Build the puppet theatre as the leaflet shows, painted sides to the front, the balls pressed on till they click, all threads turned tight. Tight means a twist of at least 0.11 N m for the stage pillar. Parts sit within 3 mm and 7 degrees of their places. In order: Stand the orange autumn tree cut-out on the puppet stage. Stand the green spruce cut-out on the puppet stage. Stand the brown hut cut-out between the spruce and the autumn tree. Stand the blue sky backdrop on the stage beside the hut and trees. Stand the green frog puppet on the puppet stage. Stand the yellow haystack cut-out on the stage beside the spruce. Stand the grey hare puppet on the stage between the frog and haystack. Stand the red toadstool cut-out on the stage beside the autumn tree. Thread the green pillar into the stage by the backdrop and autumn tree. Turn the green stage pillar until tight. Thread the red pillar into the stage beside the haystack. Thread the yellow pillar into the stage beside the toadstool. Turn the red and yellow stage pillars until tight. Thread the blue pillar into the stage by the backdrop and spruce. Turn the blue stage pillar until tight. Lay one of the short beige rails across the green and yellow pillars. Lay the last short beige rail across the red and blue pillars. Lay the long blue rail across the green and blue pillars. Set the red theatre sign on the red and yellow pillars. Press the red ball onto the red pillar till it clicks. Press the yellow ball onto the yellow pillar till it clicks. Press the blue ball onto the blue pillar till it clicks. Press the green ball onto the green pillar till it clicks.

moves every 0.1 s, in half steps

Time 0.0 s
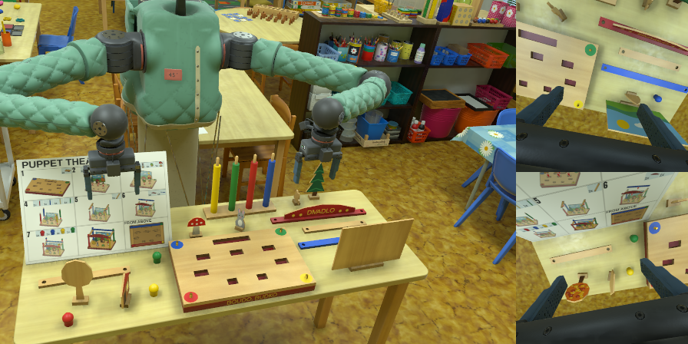C532 R423688510500600500594500534110e307649559 L563683544500600500594500534110e624644654

R499496503 L499498503
R501494502 L499494503
R501488502e512498493 L501488502e497498490
R501480502e512486493 L501480502e497488488
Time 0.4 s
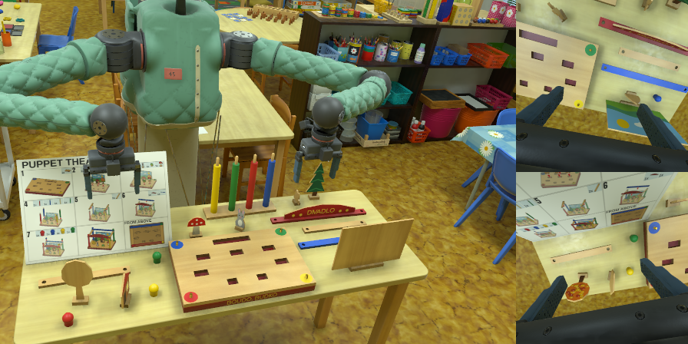C532 R423686510500600500594500534110e308648559 L563682544500600500594500534110e624643654

R500470504e510474494 L500472504e496476489
R500464504e512472493 L500464504e496470489
R499452503e512462493 L501452502e496462489
R499448503e510454494 L501448502e493456488
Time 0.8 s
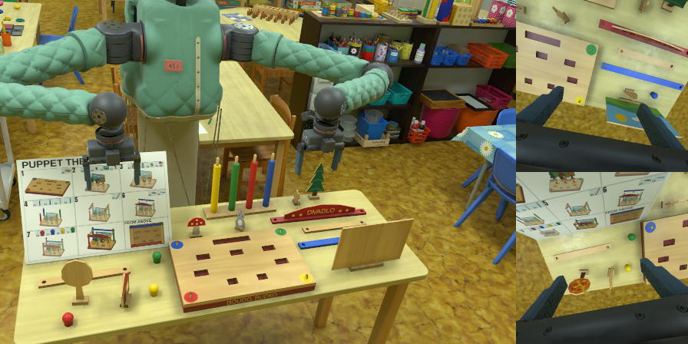C532 R423679510500600500594500534110e308641559 L563674544500600500594500534110e624636654

R499442503e510448494 L499440503e493452488
R501434502e512448493 L499434503e493448488
R501438502e512452493 L499438503e496450489
R501446502e512456493 L501448502e496454489
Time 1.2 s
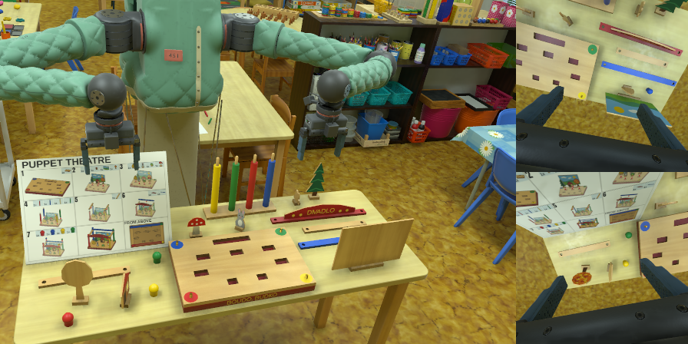C532 R423667510500600500594500534110e307630559 L563662544500600500594500534110e624625654

R501448502e512458493 L501448502e495458487
R499448503e512458493 L501450502e495458487
R500448504e512456493 L499450503e496456489
R500450504e512456493 L500452504e496458489
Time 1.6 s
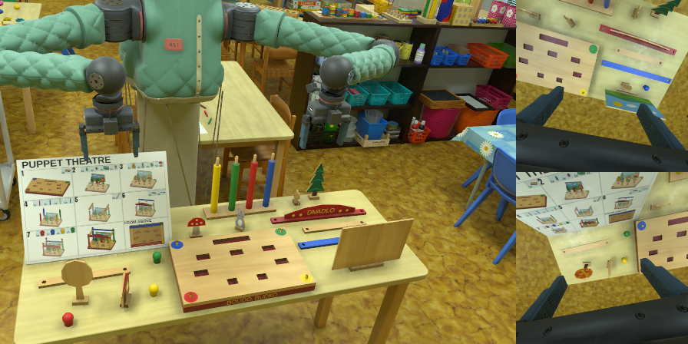C532 R423657510500600500594500534110e307620559 L563652544500600500594500534110e624615654

R501448502e512454493 L500448504e496456489
R499448503e512456493 L499448503e495456487
R499448503e512456493 L499448503e495456487
R499448503e512456493 L499450503e495458487
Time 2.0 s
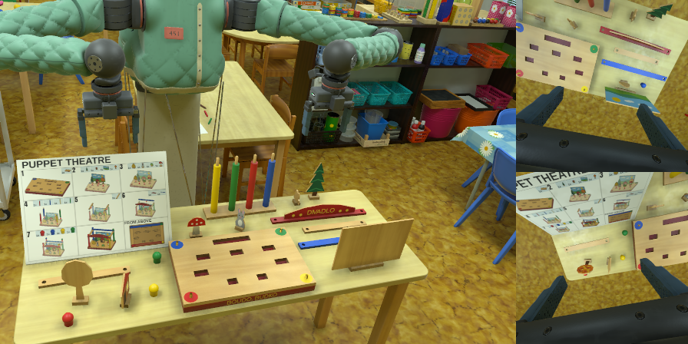C532 R423647510500600500594500534110e307610559 L563642544500600500594500534110e624605654

R501450502e512456493 L501450502e496458489
R502450503e512456493 L501450502e495456487
R502448503e512456493 L501448502e495454487
R500450504e514458492 L500452504e495458487
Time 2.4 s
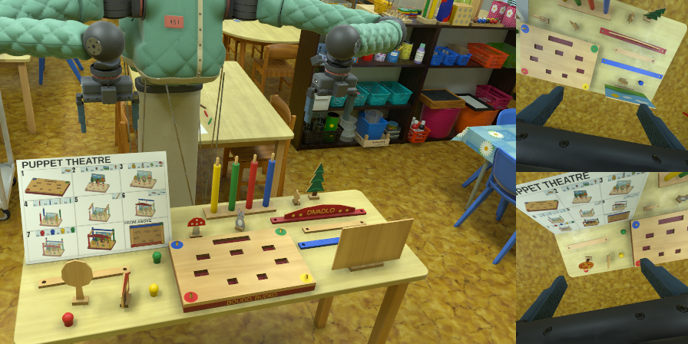C532 R423638510500600500594500534110e307600559 L563634544500600500594500534110e624595654

R499448503e514458492 L500448504e495458487
R499448503e512456493 L499448503e495456487
R499448503e512456493 L499448503e495456487
R501446502e512454493 L499448503e492458486
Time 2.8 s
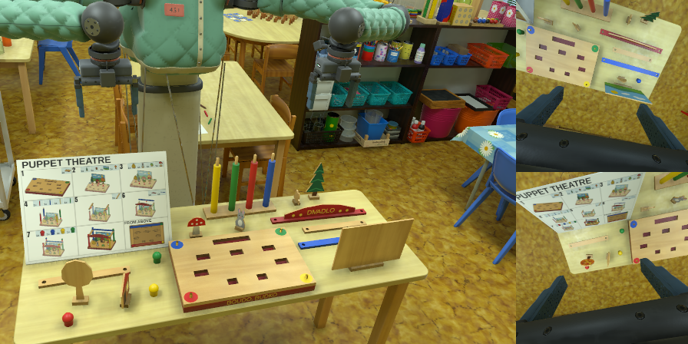C532 R423628510500600500594500534110e307590559 L563623544500600500594500534110e624585654

R501450502e514456492 L500452504e492460486
R502450503e514456492 L501452502e492458486
R500458504e512462493 L501458502e495458487
R500464504e512466493 L499462503e495462487
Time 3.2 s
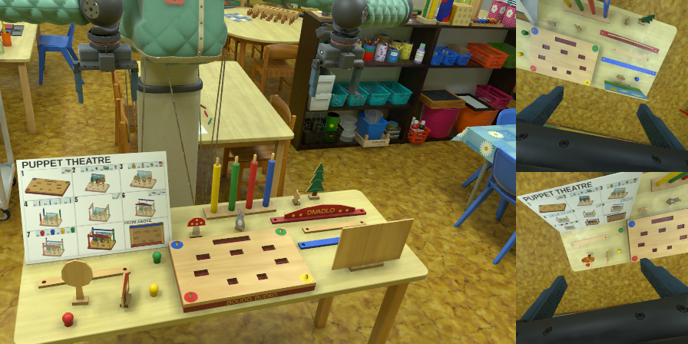C532 R423618510500600500594500534110e307580559 L563613544500600500594500534110e624575654

R499472503e514476492 L500472504e496476486
R499482503e511486491 L500482504e493492488
Re511498491 Le492502486
hold
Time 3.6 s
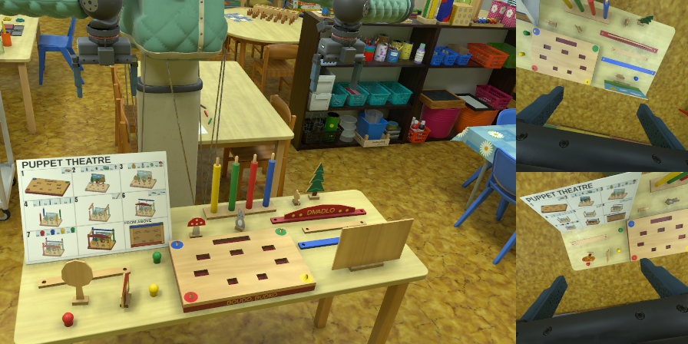C532 R423615510500600500594500534110e307576559 L563611544500600500594500534110e624572654

hold
hold
hold
R498508497500510500460
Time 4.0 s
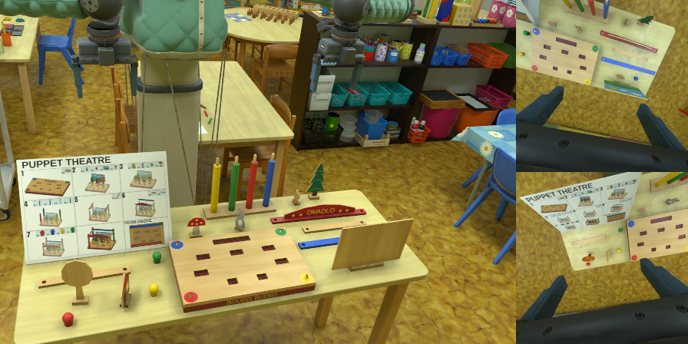C532 R423615510500600500594500533110e307576559 L563611544500600500594500534110e624571654

R494526485500522500460
R488550472500540500460
R485566462500552500500
R482576457500560500500
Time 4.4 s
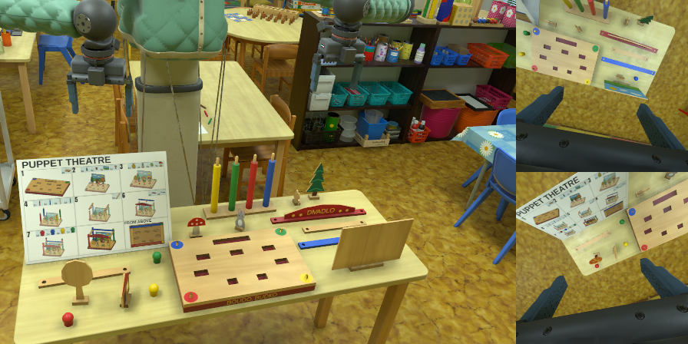C532 R421625504500600501600500509110e307580560 L563611544500600500594500534110e624571654

R480580454498562501500
R480582454498564501460
R480580454497564499460
R481580455497564499468
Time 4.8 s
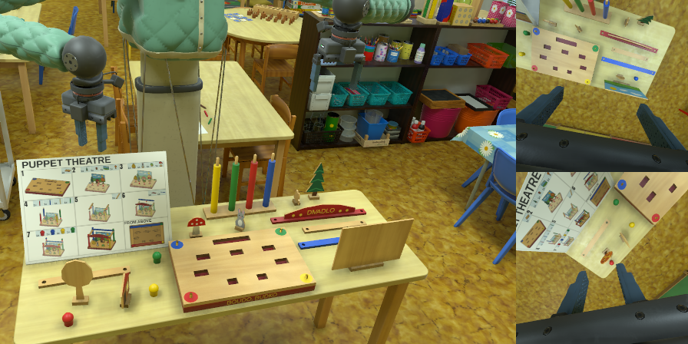C532 R417642494500600500593500464043e308586560 L563611544500600500594500534110e624571655

R481580455498562501500
R481584455500564500500
R483584454499562498500e530536487 L501498502
R483588459498558501500e533534485
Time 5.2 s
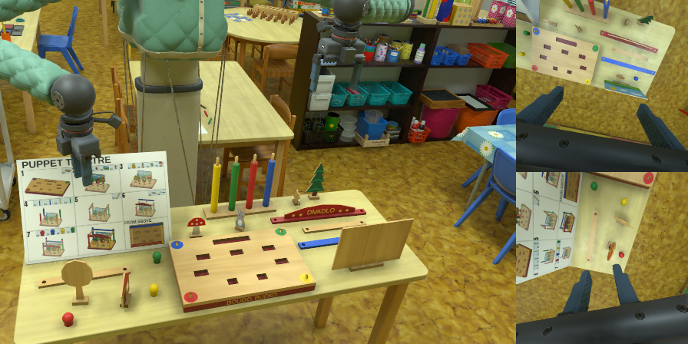C532 R412663483500600501564500424032e310593559 L563611544500600500594500534110e624571654

R484590461498556501500
R485592462498552501500
R486598464497550499500
R487600470497542499500
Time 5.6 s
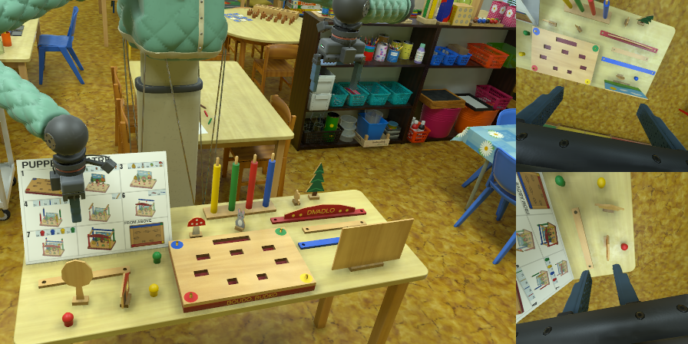C532 R409683475500600500532500405032e315601558 L563611544500600500594500534110e624571654

R489602476500536500500
R493594483500526500500
R497580490498516501500
R498560497
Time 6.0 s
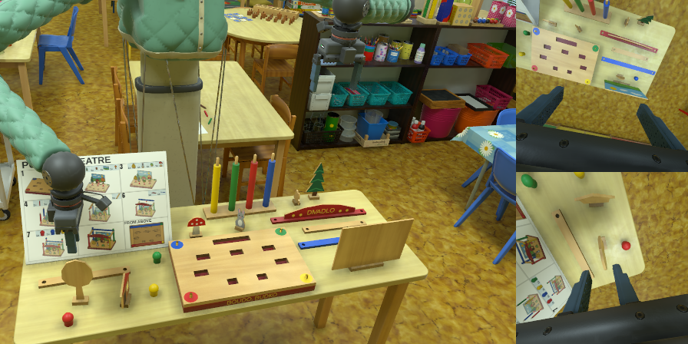C532 R408701472500600501517501401032e320610558 L563611544500600500594500534110e624571654

R500540500497502499500
R499522503
R500506504500500500500
hold
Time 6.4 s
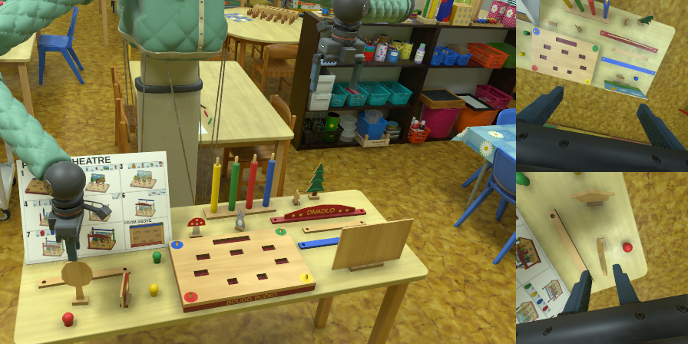C532 R407707471500600500516500401032e321612558 L563611544500600500594500534110e624571655

R501496502
hold
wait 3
R500494504
R500492504
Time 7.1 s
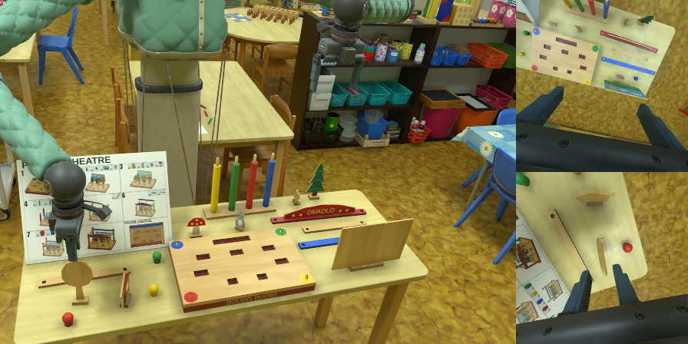C532 R408707471500600500516500401032e322612558 L563611544500600500594500534110e624571655

R500492504
hold
hold
R501500502
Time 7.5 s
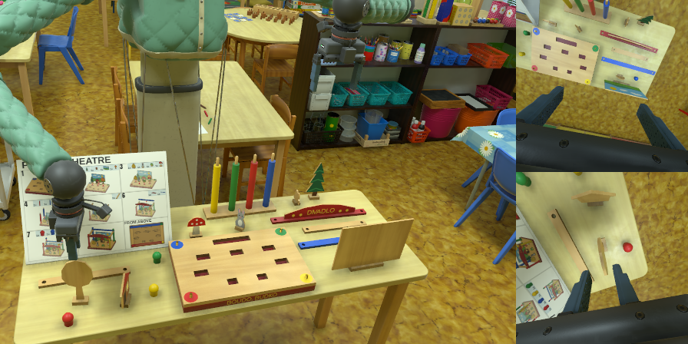C532 R408707472500600500516500401032e321612558 L563611544500600500594500534110e624571655

R501518502
R501538502
R501552502
R500552500
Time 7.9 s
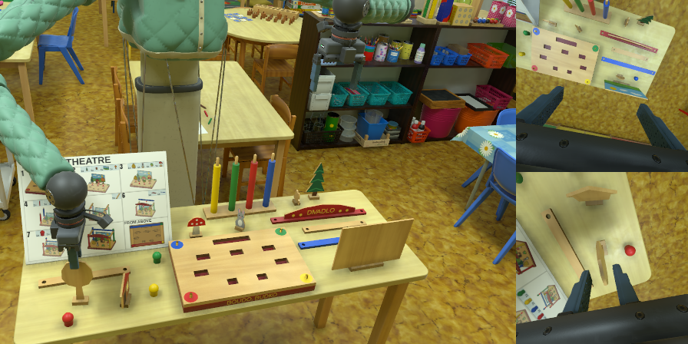C532 R408715471500600500516500401032e324615558 L563611544500600500594500534110e624571654

R499540503
R501522502
R502508503
R499500503
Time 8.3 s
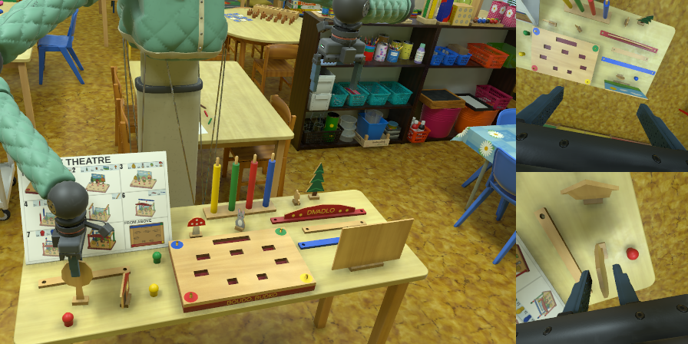C532 R408720471500600500516500401032e326618558 L563611544500600500594500534110e624571655

hold
R499496503500502500468
hold
hold
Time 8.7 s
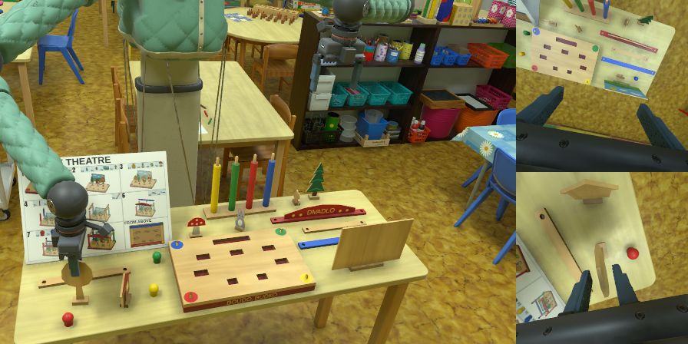C532 R408720471500600500515500401031e326618558 L563611544500600500594500534110e624571655

hold
hold
hold
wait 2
R501478502
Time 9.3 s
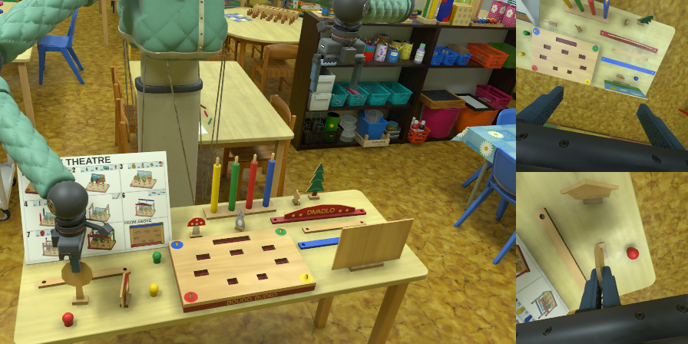C532 R408720471500600500515500401004e326618558 L563611544500600500594500534110e624571655

R502454503
R510422506497506499500
R521404513500514500500e503464485
R540398521500528500500e511468482
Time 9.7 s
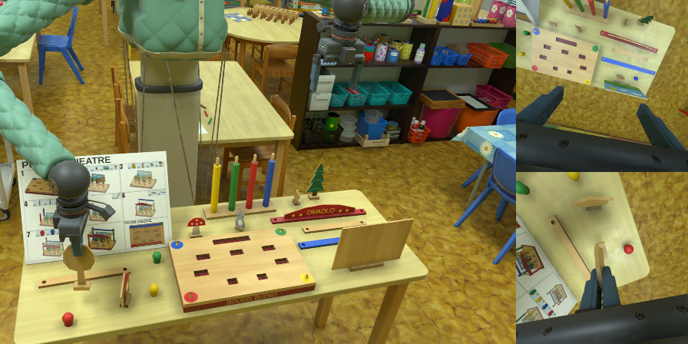C532 R411705473500600500508500400004e322612558 L563611544500600500594500534110e624571655

R559408530500540500500
R576424539500548500500
R585438543500554500500
R592452546502560499500
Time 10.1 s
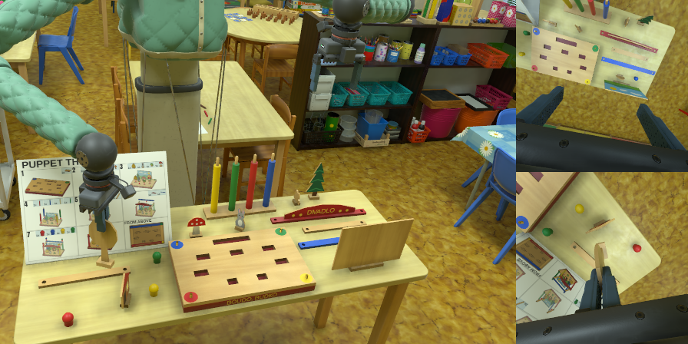C532 R426690480500600499473499404004e324609555 L563611544500600500594500534110e624571654

R592462546502562499500
R593470548500564500500
R590476547500562500500
R595478549500564500500
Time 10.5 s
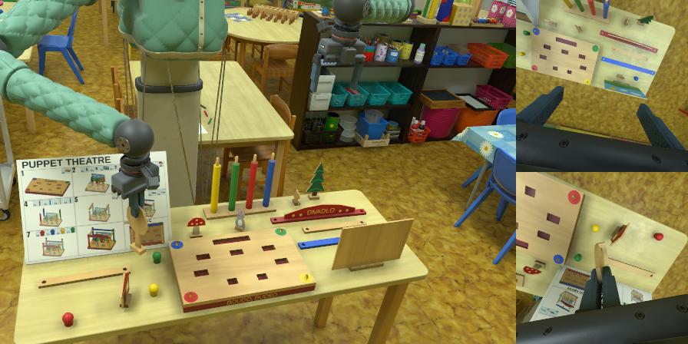C532 R445685489500600500434500425004e334612552 L563611544500600500594500534110e624571654

R592482546500564500500
R593488548500564500500
R593490548500564500500
R594492547500564500500
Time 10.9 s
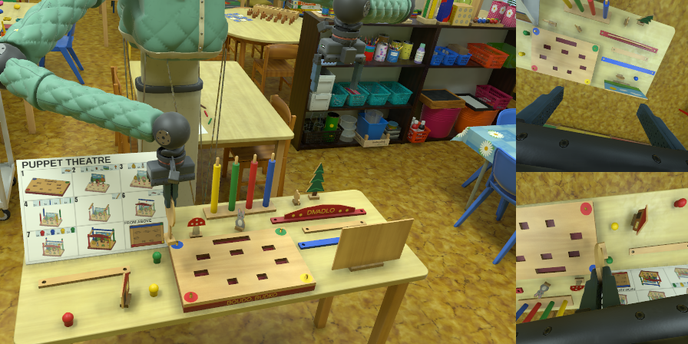C532 R465683498500600500408500462004e346617548 L563611544500600500594500534110e624571655

R593494545500562500500e587526487
R593498548500564500500
R590498547499564498500
R593500548499566498500
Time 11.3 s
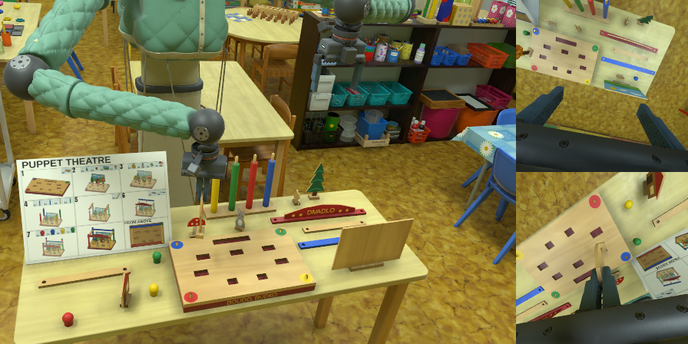C532 R485683507500600500400500507004e362622547 L563611544500600500594500534110e624571655

R590502547500564500500
R592504546500562500500
R589508546500562500500
R590512547499564498500
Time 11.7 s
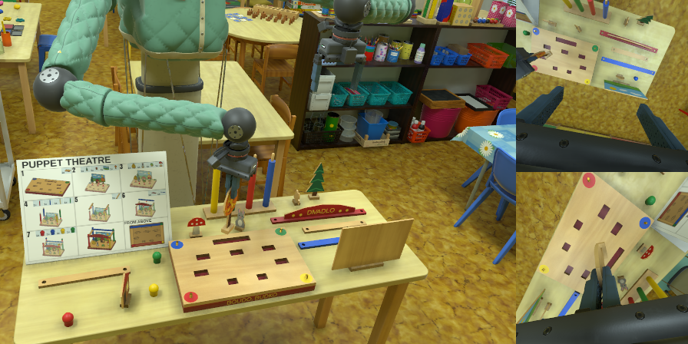C532 R504685516500600500413500550004e379629547 L563611544500600500594500534110e624571654

R593514548499564498500
R589518546499562498500
R587526547500562500500
R583540544500560500500
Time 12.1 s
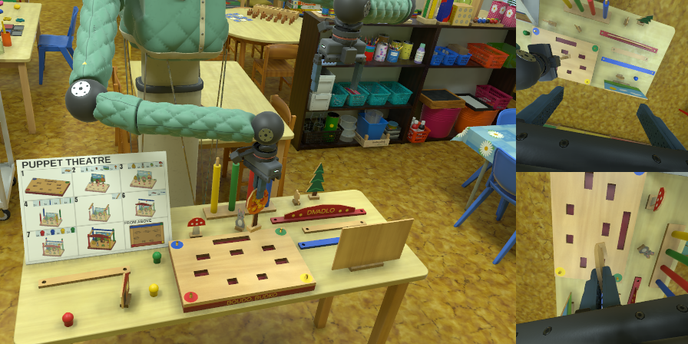C532 R523690525500600500443500582004e397637552 L563611544500600500594500534110e624571654

R579550540499556498500
R560562532499544498500
R544566523499530498500
R519556512500516500500
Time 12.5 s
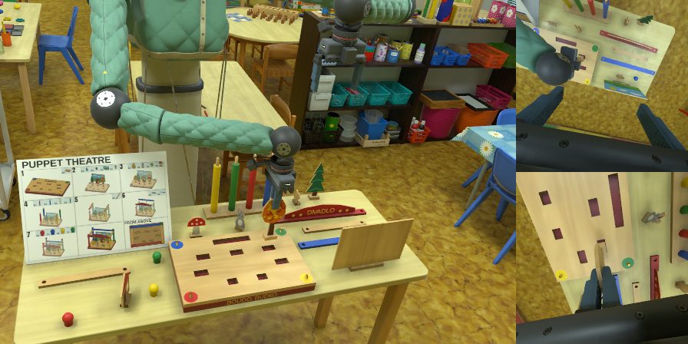C532 R536703531500600500468500595004e410645559 L563611544500600500594500534110e624571654

R506542506
R498522501
R497508502
hold
hold
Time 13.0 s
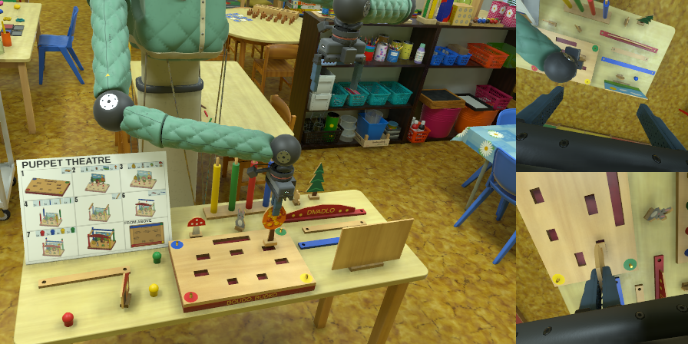C532 R536708531500600500470500595004e412647561 L563611544500600500594500534110e624571654

hold
hold
R496498500
hold
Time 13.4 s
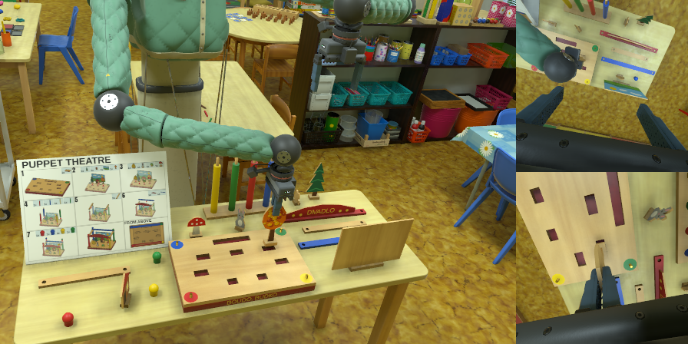C532 R536708531500600500469500595004e412647561 L563611544500600500594500534110e624571654

hold
hold
hold
R496504500
R495510499
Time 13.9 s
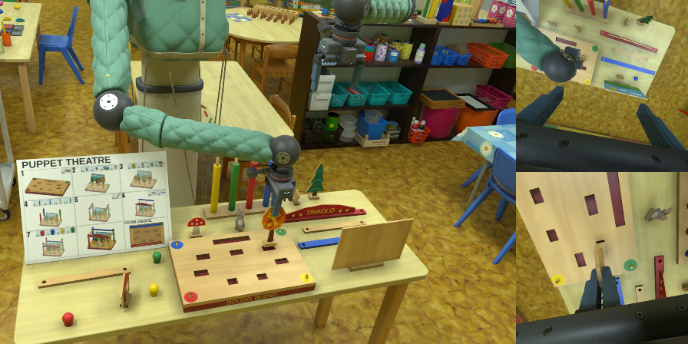C532 R535709531500600500469500595004e412648561 L563611544500600500594500534110e624571654

R496514500
R498512501
R498512501
R497510502
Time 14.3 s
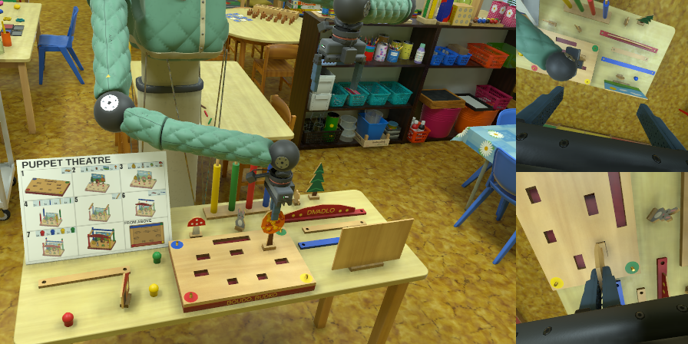C532 R535712531500600500469500595004e412649562 L563611544500600500594500534110e624571654

R497512502
R497514502
R498508501
hold
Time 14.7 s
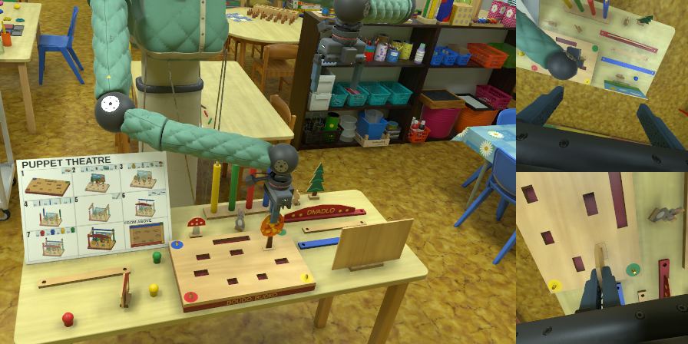C532 R535715531500600500469500595004e412650562 L563611544500600500594500534110e624571654

hold
hold
R498498501499502498522
hold
R497496502500500500500
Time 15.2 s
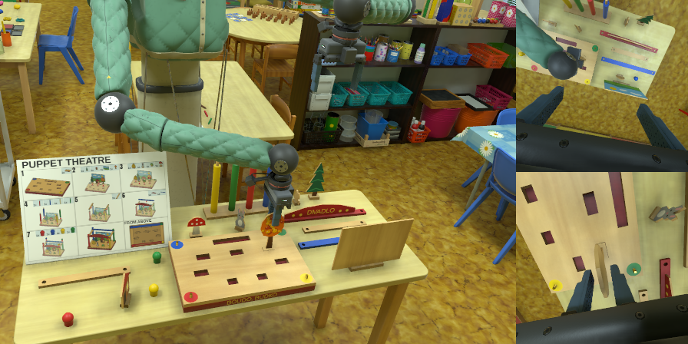C532 R535715531500600500470500595026e412650563 L563611544500600500594500534110e624571654

hold
R497486502 L499502510500496500460
R498470501 L501516522500488500460
R498448501 L505534541500476500460
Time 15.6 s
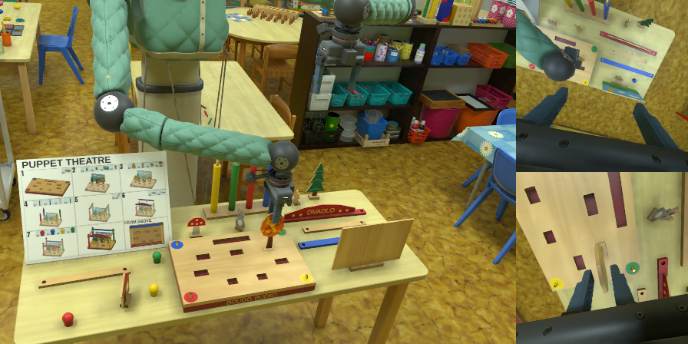C532 R535711531500600500470500595026e412649562 L564613547500600500592500539087e625572656

R498430501 L510552561500464500460
R488430495500496500500 L515564574500456500460e522526561
R471442487500490500500 L518570580500454500474
R445458472500482500506 L518572582500452500500
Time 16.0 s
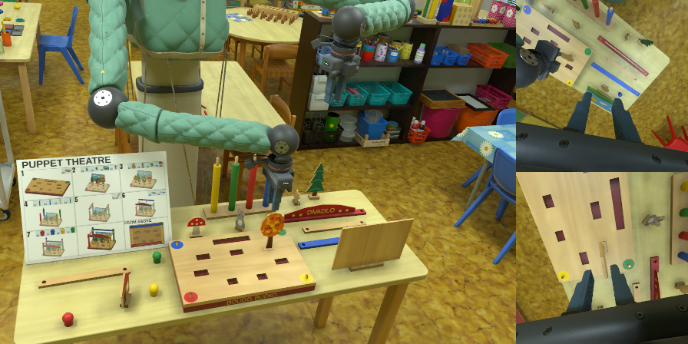C532 R533700530500600500467500594026e409644558 L568625560500600500578500562031e630577670

R421472456500474500500 L517574581500450500500
R405484444500468500500 L517574581500450500500
R400494443500464500500 L518574582500450500500
R402500446500464500500 L518572582500452500500
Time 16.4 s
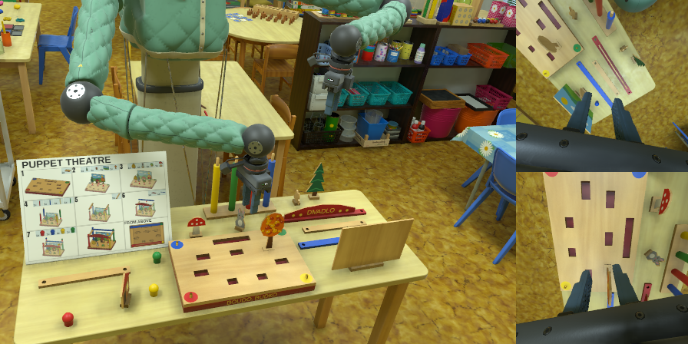C532 R516696520500600499448501585032e393640553 L572641576500600500552500585031e633582687

R401502444500464500500 L520574583500452500500e507516572
R400504443501464502500 L519578581500452500500e505510564
R403506445501464502500 L517576578500454500500
R401512444500464500500 L517582578500454500500
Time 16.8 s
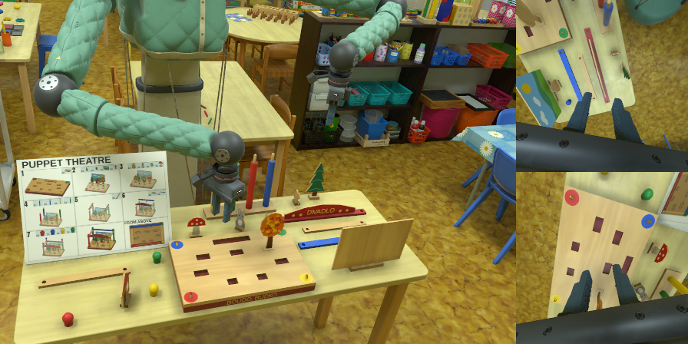C532 R493698507500600500425500566032e376636551 L577660594500600500516500599031e635584703

R400510443500464500500 L515582574500454500500
R402512446500466500500 L514584568500458500500
R401514444500466500500 L513590566500460500500
R404516447500466500500 L513594562500464500500
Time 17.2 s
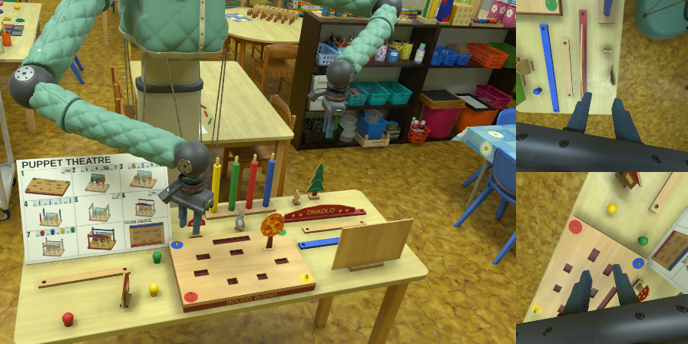C532 R473701495500600500411500546032e361632551 L581678608500600500486500599031e635587716

R401516444500464500500 L513598555500468500500
R402518443500464500500 L510596545500474500500e496520500
R402522443500466500500 L506590531500482500500
R407526447500466500500 L503574517500490500500
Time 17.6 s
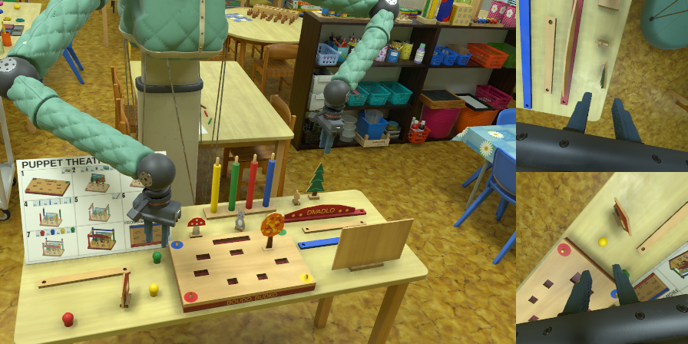C532 R454706484500600500403500522032e350628552 L583698616500600500470500595031e634590720

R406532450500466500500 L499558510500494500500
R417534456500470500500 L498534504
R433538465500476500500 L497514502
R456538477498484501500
